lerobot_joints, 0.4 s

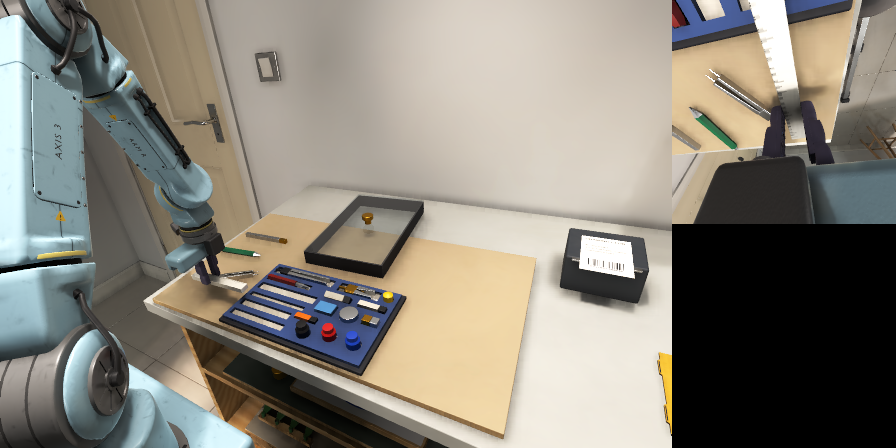R joints -38 31 -10 127 8 26 96, 404 199 67, 0 1 -100, -100 -6 0, 18. Torso joints 502. Base. Camera 16 -402 499, 72 50 -48, 51 -85 -12
{"j1.pos": -38.5, "j2.pos": 30.7, "j3.pos": -10.5, "j4.pos": 127.4, "j5.pos": 7.8, "j6.pos": 26.1, "j7.pos": 96.2, "grip.pos": 24, "t1.pos": 501.9, "forward.pos": 0.0, "left.pos": 0.0, "turn_left.pos": 0.0}

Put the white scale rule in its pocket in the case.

{"j1.pos": -21.7, "j2.pos": 31.2, "j3.pos": -9.3, "j4.pos": 127.0, "j5.pos": 6.7, "j6.pos": 26.4, "j7.pos": 82.8, "grip.pos": 0, "t1.pos": 501.9, "forward.pos": 0.0, "left.pos": -0.1, "turn_left.pos": 0.0}
